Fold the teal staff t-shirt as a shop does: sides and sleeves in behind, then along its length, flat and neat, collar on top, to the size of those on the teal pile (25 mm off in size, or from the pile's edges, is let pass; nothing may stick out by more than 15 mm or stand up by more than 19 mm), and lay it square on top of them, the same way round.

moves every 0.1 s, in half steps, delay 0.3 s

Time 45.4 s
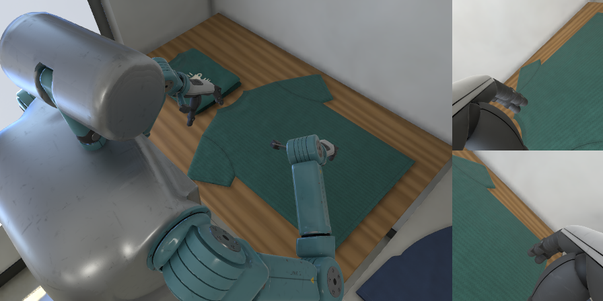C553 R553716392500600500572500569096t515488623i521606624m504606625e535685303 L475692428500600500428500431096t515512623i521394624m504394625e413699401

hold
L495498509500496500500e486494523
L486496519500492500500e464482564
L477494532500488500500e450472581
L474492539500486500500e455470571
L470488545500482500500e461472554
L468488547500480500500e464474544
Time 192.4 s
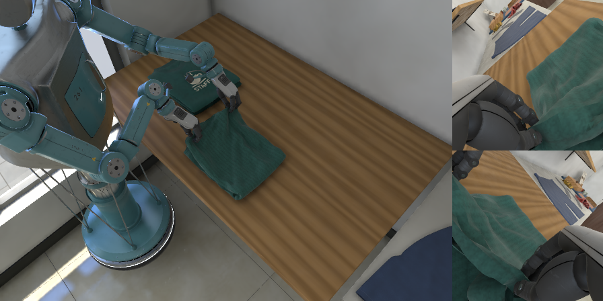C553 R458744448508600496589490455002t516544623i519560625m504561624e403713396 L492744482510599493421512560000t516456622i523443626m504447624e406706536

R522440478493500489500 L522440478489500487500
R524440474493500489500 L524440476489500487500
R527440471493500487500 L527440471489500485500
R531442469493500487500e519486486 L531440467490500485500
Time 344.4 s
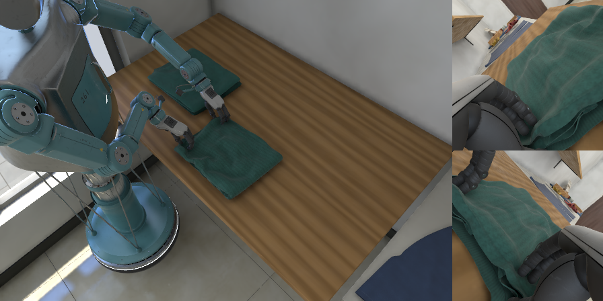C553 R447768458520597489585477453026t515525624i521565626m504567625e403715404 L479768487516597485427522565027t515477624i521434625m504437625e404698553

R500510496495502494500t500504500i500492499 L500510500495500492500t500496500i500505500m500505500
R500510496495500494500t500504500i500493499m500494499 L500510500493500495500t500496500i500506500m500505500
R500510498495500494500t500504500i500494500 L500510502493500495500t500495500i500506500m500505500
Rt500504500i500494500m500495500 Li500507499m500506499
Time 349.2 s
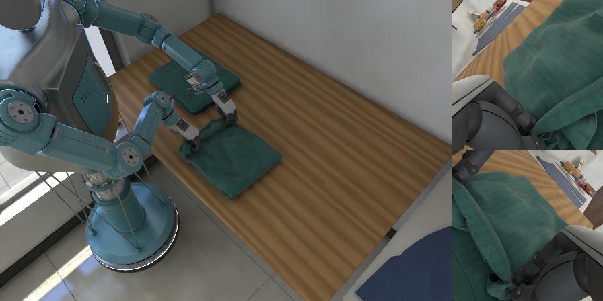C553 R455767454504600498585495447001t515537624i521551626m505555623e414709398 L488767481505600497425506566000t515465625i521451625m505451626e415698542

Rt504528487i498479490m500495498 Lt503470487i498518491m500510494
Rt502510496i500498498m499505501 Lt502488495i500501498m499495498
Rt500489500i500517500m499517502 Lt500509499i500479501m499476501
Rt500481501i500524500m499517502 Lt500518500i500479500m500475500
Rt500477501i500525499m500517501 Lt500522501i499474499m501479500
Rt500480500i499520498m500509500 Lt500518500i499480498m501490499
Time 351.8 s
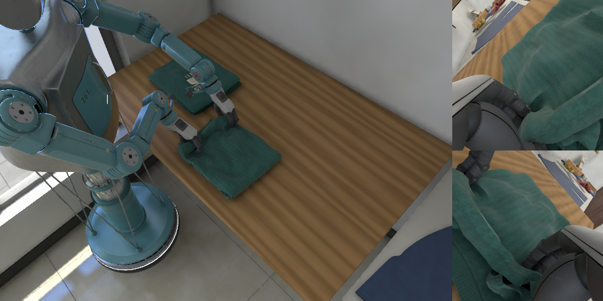C553 R453767455504600497585495447043t515518624i521576626m504576625e413710399 L486767483504600497425505566024t515470623i521428625m504434625e413698544

R494500503502500502500 L495500507m500501500
R494502503 L495502507
R494502503 L494502505
R494502505 L494502505
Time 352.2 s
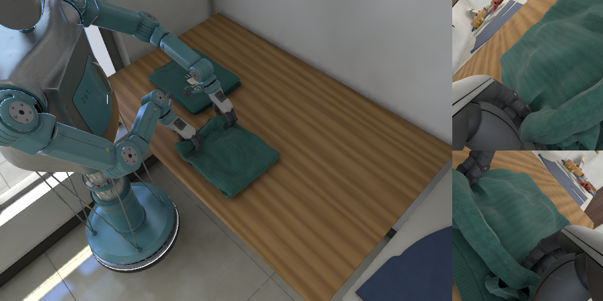C553 R452767455504600497585495447043t515518624i522576625m504576625e412710399 L485767484503600498425504566025t515471625i521428625m504434625e413698545

R494500505i499499501 L494500505
hold
hold
Ri500499500 L500502500
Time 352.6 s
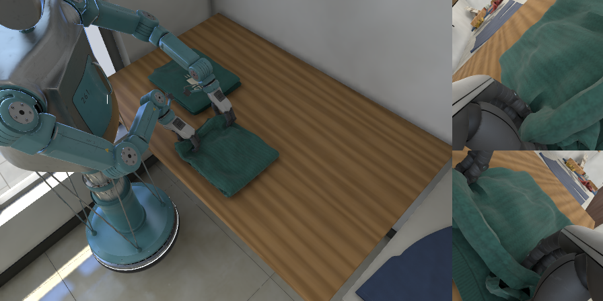C553 R451767456503600498585496447043t515518624i522576625m504576625e411711400 L484767485503600498425504566025t515471625i521428625m504434625e412698546

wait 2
Rt500496500i500504499m501504500
R498502500t500494500i500507499m501506500 L498500502t500506500i500497500m500495500
Rt500495500i500507499m501507499 Lt500513500i500493500m500488500
R498500502i500506500m500505500 L496500504t500516500i500491500m500485500
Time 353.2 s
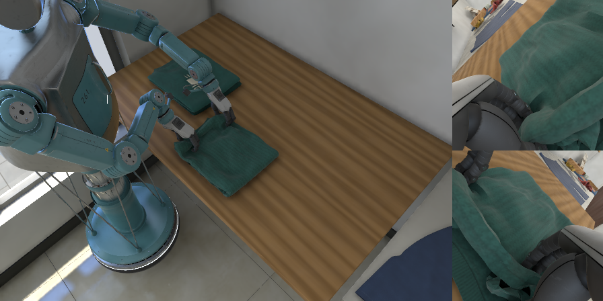C553 R450767456503600498585496447046t515516624i521577625m504578625e411711400 L483767485503600498425504566025t515471625i521428625m504434625e412698546

R498500502 Li500492500
R498500502 L496500502i500494500
R498500500 L496500502
R498500500i500499500
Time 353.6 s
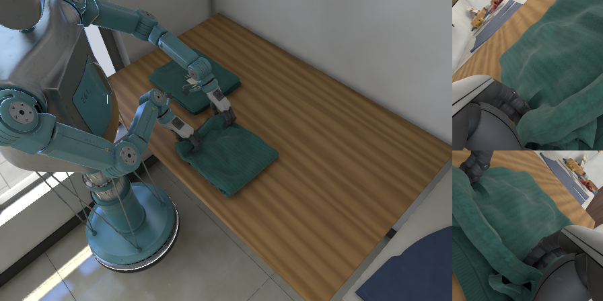C553 R450767457503600498585496447056t515513624i521584625m505583625e411711400 L483767486503600498425504566052t515486625i521419625m504420625e411698547

R498500500m499500500 L498500502
R498500502m499499500 L498500502
Ri500498500
Li501501501
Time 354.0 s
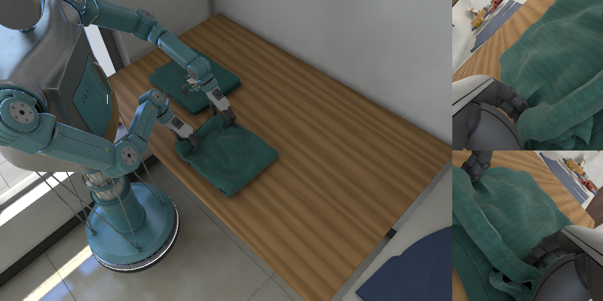C553 R449767457503600498585496447056t515512624i521583625m504583625e411711400 L482767486503600498425504566055t515487625i521417625m504418625e411698548

Rm500499500
Ri500498500m500498500
Li500501500
Li500502499
R498502500498500498500 L498502500498500498500
R498504500497500494500 L498504500496500496500
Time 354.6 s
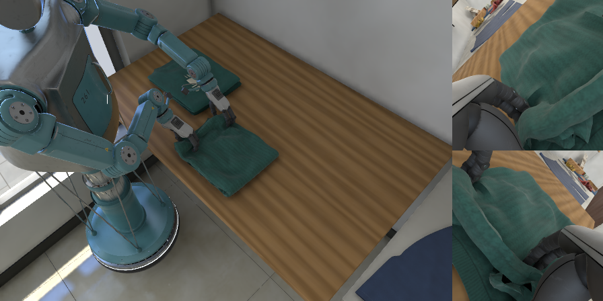C553 R449767457503600498585496447054t515512624i521582625m504582625e411711400 L482767486503600498425504566055t515488625i522417626m504418625e410697548

R498506500495500492500m501499500 L498506502495500494500i499501500
R498506502495500492500 L500506502495500492500
R498506502495500492500 L498508502495500492500
R498506500495500494500 L498508502493500495500
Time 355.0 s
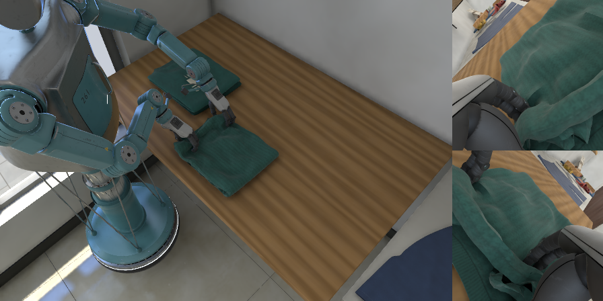C553 R449768457506600496585492447054t515512624i521581625m504581625e410711401 L482768486505600495425507565054t515488625i521419625m504419625e409698548

R500508500497500494500i500499501 L498508502496500496500
R500510500498500496500 L500510502498500496500
L500510500498500498500i500499500
Rm499500500
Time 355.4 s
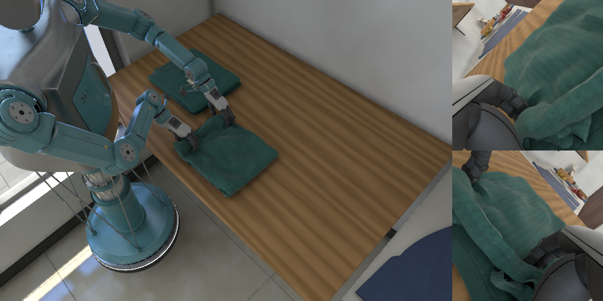C553 R449768457511599493584487447054t515513624i521581625m505581625e410711403 L482768486510599492425513565054t515488624i521419625m504419625e407699549

hold
Rt502499501i501499499
Lt501498500
R502510496t501504500i500495499m500495500 Lt501495500i500504500m500505500
R504510496498500498500t501510500i500490500m500490500 L502510500498500498500t500490500i500510500m500510500
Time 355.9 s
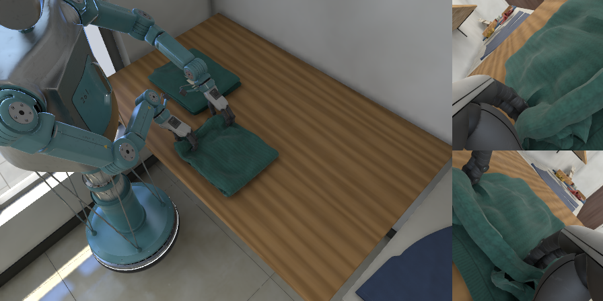C553 R449768457511599493584487447053t514513624i522581625m504581625e409711403 L482768486510599491425514565055t515489624i521419625m504419625e407699549

R506510495496500496500t501512500i499488500m500488500 L504510498498500496500t500488500i500512500m500512500
R507510493495500494500t501511500i500490500m500493500 L506510495498500496500t500488500i500511500m500507500
R507508493495500494500t501503500m500495500 L506510495496500496500t501491500i500505500m500505500
R507508493t500503500m500496500 L504508496496500496500t501497500i500504500m500503500
R507508493496500496500t500503500 L504508498t501497500
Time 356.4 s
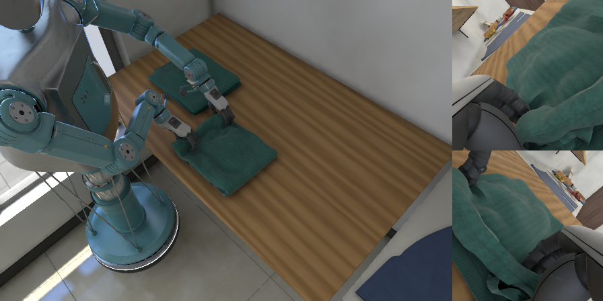C553 R450768457513599492584485448034t515522624i521571626m504571626e410711403 L483768486512599490425515565035t514479624i521429625m504429625e407699549

R507508493496500496500 L504508496498500496500t501492498i500508498m500504499
R507510491496500496500t501509499i499494499m500496499 L506508495t502480495i500515496m500507498
R509510491498500496500t502520494i499486496m501492497 L506508495496500498500t503476492i500517495m500509497
R507508493498500496500t502526491i499482494m501490496 L506504495496500498500t502485495i500511497m500506498
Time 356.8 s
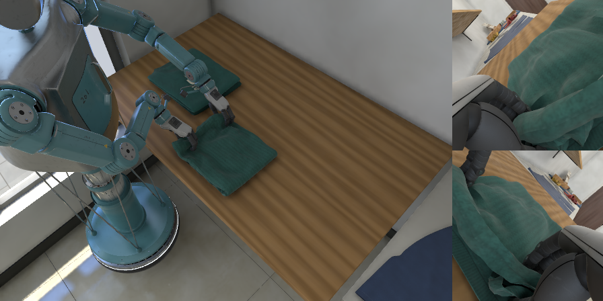C553 R451768456515598491584482448030t515523624i521568625m504568626e410711404 L483768485514598488426519565026t515474624i521433625m504433625e407700549

Rt501518494i500487496m500492498 Lt500495499i500506499m500503500
Rt500504499i500495499m500497500 Lt499500501i499503500m500500501
Rt499498502i500498501m500499501 Lt499502501i500502500
Rt499497502i500499501 Lt499502501m500501500
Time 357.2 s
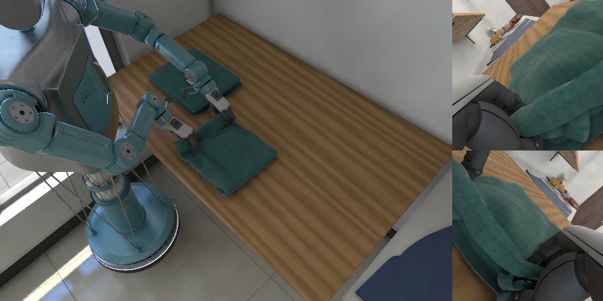C553 R452769455518598489583479448006t517539620i521559623m504561623e410711403 L484769484516598486426521564008t517463621i521440624m504439624e407700548

Rt499497501 Lt499502501i500501500m500501500
Rt499498501m500498500 Lt499502501
Rt499498501 Li500500501m500500501
Rt499498501i500500501
R500506498500500500500t499500500i500499500 Lt500499500i500501500m500501500
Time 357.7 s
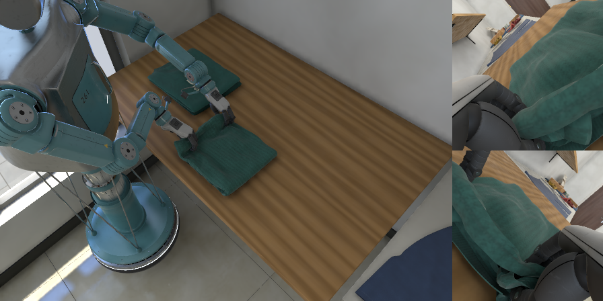C553 R452768455518598489583479448011t516534623i521558624m504561625e410711404 L484768484516598486426521564013t516468624i521441625m504439625e407700548

R500506498498500498500t500509497i500493498m500495499 L500506502500500498500t501489497i500507498m500504499
Rt501520492i499486494m500491497 Lt502478492i499514494m500508497
R500506500498500498500t502527489i499482492m500489496 L498506502498500498500t503471488i499519492m500510496
R498506500498500496500t502525489 L498506502498500498500i499519492m500509496
R498506500498500496500i500482492 L498506502498500496500i499519492m501509496
R498506500498500498500t502524489m501490496 L498506502498500496500t502474488i497520491
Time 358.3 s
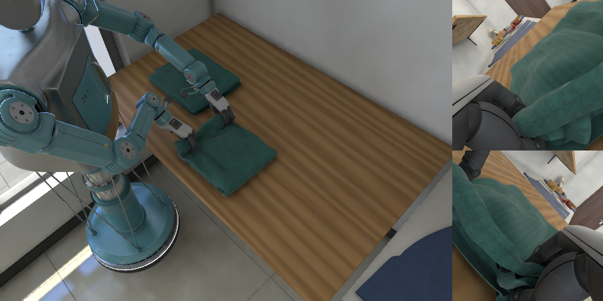C553 R452768455520597488583477449005t516538622i520557624m504558624e409711404 L484768484517597485427523564006t516463623i521442625m504442624e407700548

Rt502525489i498481492m501489496 Lm501509496
R498504500500500500500i494483493
Rt500526488m500489495 Li499521491m500509496
Rt500527488i493483493m500488495
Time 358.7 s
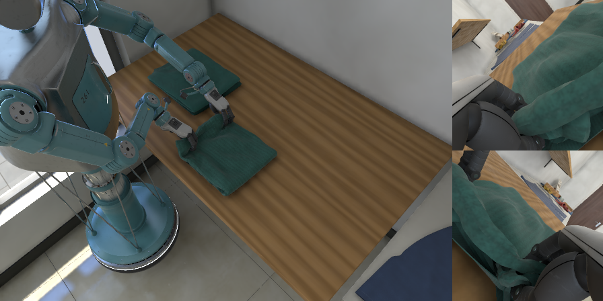C553 R452768455522597486582474449004t519538623i527555624m504558625e409711405 L484768484520597483427526563005t517462623i522442625m505443624e406700549

Ri494481492 Lt503473487
Li492518492m500510496
Rt501529487m501488495 Lt501471487
Li492518492
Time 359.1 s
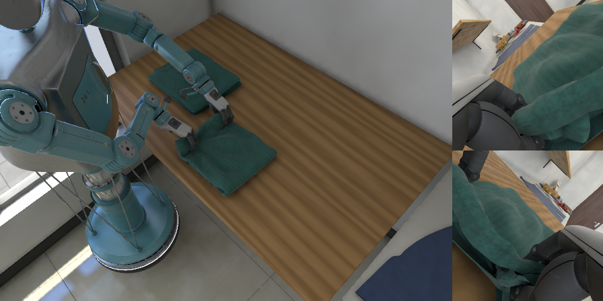C553 R452768456523596486582474449004t518537623i526555625m503557625e409711405 L485768484520596483427526563004t518463623i529445624m505443624e406700549

Ri492482491 Li499521491
Rt501530486m502488494
Li503521491m501510496
Ri493481491 L500506502t504471486i500522490
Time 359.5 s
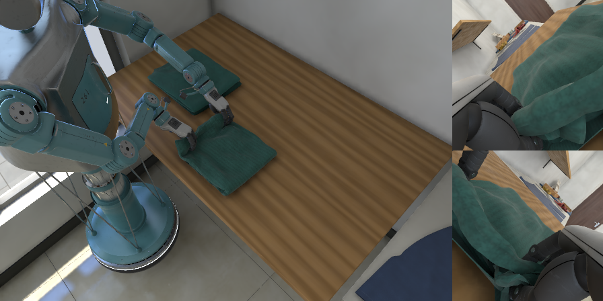C553 R452768455523596486582474449004t519536623i527554625m503556625e409711405 L484768484520596483427526563004t514463623i516444625m504444624e406700549

R500500498 L500500500
R502490496 L500490500t503470486m500510495
R503478494i498479490e513492491 L502478500
R503468494t503529486e517490490 L504466498
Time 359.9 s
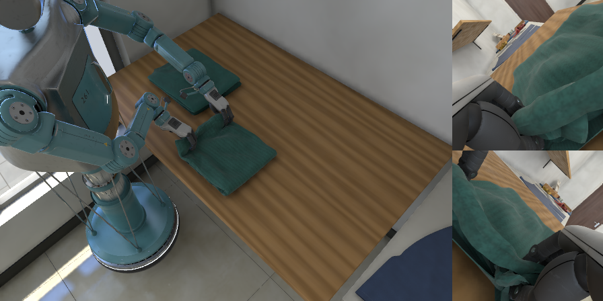C553 R452768456522597487582474449004t517537623i521555625m506556625e409711405 L484768484520596483427526563004t516463624i520444625m505445625e406700549

R504462496 L506460495m500510495
R504460498 L506460495i499522490
R504462498 L504462496
R504468496 L504468498t504469486
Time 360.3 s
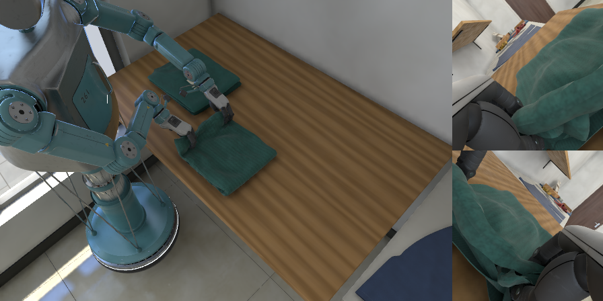C553 R453762454522597487582474449003t517537623i522555625m506555625e412710403 L485762484520597483427526563003t515463624i520445625m505445625e406699551

R502480496 L502478498
Lm501510495
hold
R500500502 L500500500
